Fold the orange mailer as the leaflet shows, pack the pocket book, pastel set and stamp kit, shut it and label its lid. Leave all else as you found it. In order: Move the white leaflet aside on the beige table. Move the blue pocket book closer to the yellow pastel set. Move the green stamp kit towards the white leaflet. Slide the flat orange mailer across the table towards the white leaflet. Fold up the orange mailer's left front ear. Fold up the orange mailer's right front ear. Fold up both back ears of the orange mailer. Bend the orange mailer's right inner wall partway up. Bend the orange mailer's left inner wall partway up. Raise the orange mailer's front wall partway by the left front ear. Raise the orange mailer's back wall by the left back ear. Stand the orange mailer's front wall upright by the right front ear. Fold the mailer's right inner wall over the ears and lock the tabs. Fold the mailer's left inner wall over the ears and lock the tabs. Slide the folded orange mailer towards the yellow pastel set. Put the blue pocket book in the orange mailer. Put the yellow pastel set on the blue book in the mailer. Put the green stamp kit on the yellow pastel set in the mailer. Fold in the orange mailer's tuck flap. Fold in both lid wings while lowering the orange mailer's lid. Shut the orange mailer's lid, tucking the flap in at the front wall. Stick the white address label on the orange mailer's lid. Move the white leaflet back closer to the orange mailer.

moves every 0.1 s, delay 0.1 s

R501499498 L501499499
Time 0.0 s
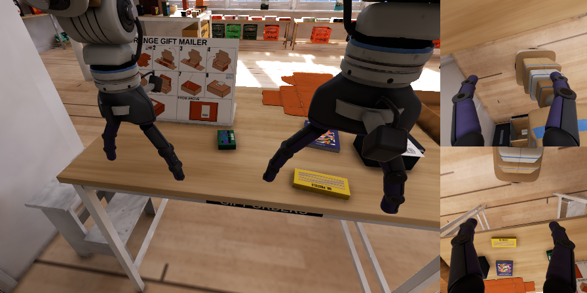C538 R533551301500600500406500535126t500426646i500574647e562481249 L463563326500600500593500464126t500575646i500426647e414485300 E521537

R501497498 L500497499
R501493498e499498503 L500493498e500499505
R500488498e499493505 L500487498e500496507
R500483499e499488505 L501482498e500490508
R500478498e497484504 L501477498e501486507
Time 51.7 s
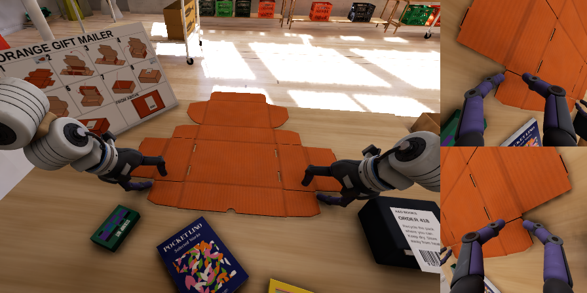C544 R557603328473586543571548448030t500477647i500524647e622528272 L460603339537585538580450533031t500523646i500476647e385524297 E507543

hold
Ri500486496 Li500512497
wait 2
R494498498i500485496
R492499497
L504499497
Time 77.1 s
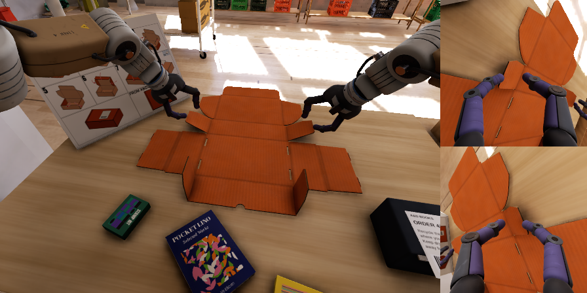C544 R565592378475585547569550447029t500477646i500522646e591524289 L475593392539584537581450530032t500524646i500476646e424524314 E509544

Li500512497
Ri500493499
Ri500494499 Li500511498
Li500509499
Ri500496500 Li500506500
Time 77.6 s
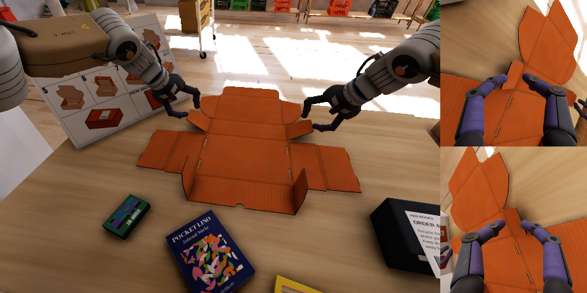C544 R565592378475585547569550447026t500477646i500520646e591524289 L475592392539584537581450530025t500524646i500482645e424524315 E509544

R496500498i500497500 Li500504500
R492495499 L509495497i500503501
R485488500i500498500 L516486496i500502501
R477484501501499501500i500498500 L524483494501501499500i500501501
R472487501503499501500i500499500 L528487493503501499500i500501501
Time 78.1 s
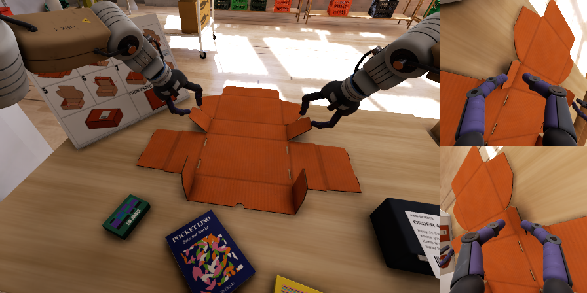C544 R562589379475584547569550447027t500477646i500520646e590522290 L478589392539584537581449530026t500524646i500482646e426522314 E509544

R469494501507499500500i500500501 L530494492507501499500i500499501
R466497501511498498500i500503502 L532497491511502498500i500496502
R464498500515498497500i500503501 L534497489514502498500i500496501
R461502499516497498500 L536501488516503498500
R463511499514497498500i500502500 L536511488514503498500i500497500
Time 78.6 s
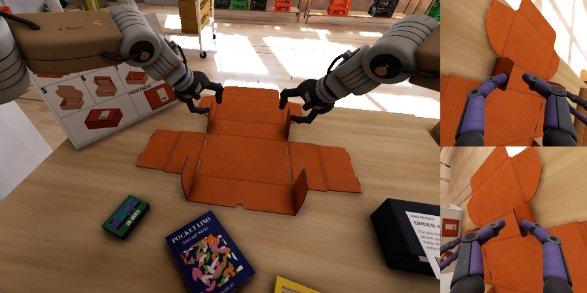C544 R546586380476576560572556459028t500477646i500521647e589521289 L494586388541576550581444518028t500524646i500479647e426521314 E509544

R467520501511498498500 L533520491511502498500
R473528502506499499500 L527528493507501499500
R478533501503499500500 L521533494
R486524500 L513525496
Li500499499
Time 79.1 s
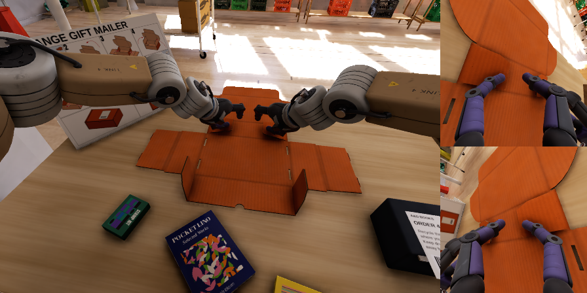C544 R531599381475568569574559468029t500477646i500522646e583530292 L508599385544568558580441508030t500524646i500478647e433530315 E509544

R504487498 L496487499
R513467497i500503501 L487467501
R525453496497501501500i500503501 L476453504497499500500i500497501
R533455494493502502500i500502500 L467454504493499500500i500499501
R542464495489502502500i500501500 L458463507489498500500i500500501
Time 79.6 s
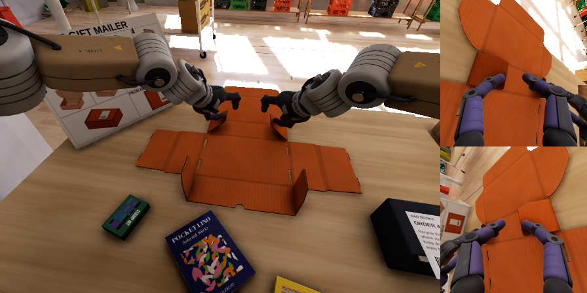C544 R539585380475571566573558465030t500477646i500523647e588522290 L501585386544570556580441511031t500524646i500476647e427522314 E509544

R548473496486503503500i500499500 L452473510486497501500i500501500
R538483496489502502500i500499500 L463484508488498502500
R518492497494501501500 L483492503
hold
hold
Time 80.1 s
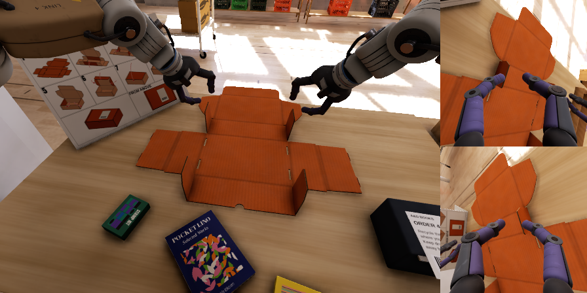C544 R553578379475579556571555455030t500477646i500523647e591517287 L487578389541579546581445521031t500524646i500477647e423517312 E509544

L499499498
hold
R503500495 L501498494501503503500
R510503488 L506494480503514513500
R519506481499501501500 L511490467505525522500
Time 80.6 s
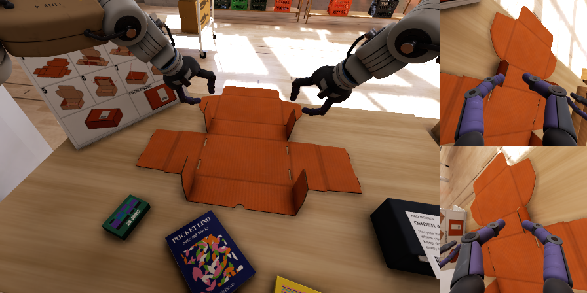C544 R554578378475579556571554455029t500477646i500523647e592517287 L487578388540580545583448518031t500524646i500477647e424516312 E509544

R527509474497501501500 L516490459505532524500
R532512470496500501500 L522498459504533520500
R536514466496500501500 L534508464503533511500
R538516463496500501500 L545518468504533506500
R538515463496500500500 L549526470508532505500
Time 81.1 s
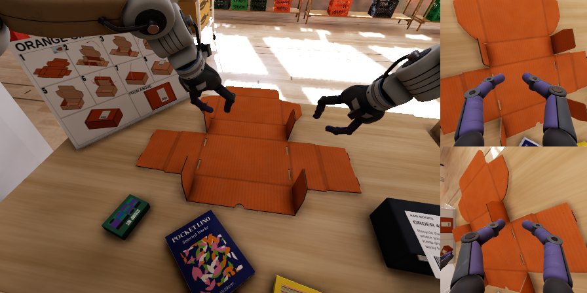C544 R569585364474581553569553452029t500477646i500523647e608518279 L499578369535588532590477464031t500524646i500477647e432506309 E509544

R537515464496500500500 L548530470513532507500
R535513466496500501500 L543533471515531506500
R530514470496500501500e520505478 L535535473513529504500
R517519480 L521535481509520502500
R504522491498500500500 L509531490504510500500
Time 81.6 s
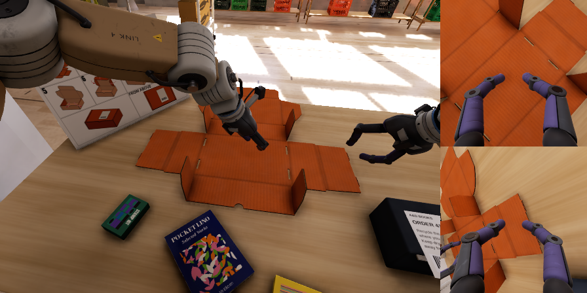C544 R587593348473584548568551448029t500477646i500523647e624522264 L521595356543586529559498419031t500524646i500477647e444513310 E509544

R498523496 L502528496
R495519499 L499522498
R493510500 L498511499
R491502501 L498506498500500500500
R490499501 Lt500499500i500502500
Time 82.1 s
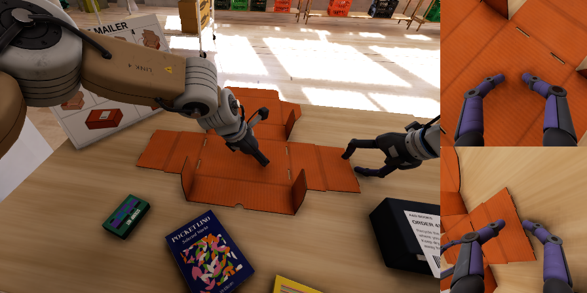C544 R586603347473584547569551448029t500477646i500523647e625527265 L523605355545584529555500416030t500523646i500477646e446520312 E509544

R491499501 Lt500496499i500507498
R493499500 Lt500492498i500513497
R494498499i500499500 Lt500490497i500516495
R495494499 Li500511497
R496487500i500499500 Lt500507503i500491503
